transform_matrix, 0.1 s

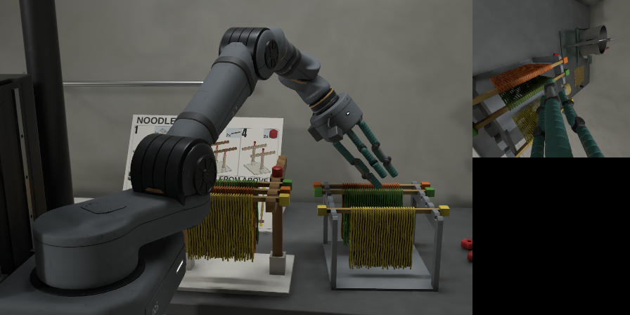R 497 590 191, 62 5 -78, 63 56 54, 34. Base. Camera 384 -712 581, -16 95 -26, 99 16 -2
matrix: -0.463 0.631 0.622 0.497 0.829 0.557 0.052 0.590 -0.314 0.540 -0.781 0.191; gripper: 0.034
base: 0.000 0.000 0.000

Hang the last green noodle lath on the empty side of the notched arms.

matrix: -0.464 0.630 0.623 0.497 0.829 0.557 0.054 0.590 -0.313 0.541 -0.780 0.187
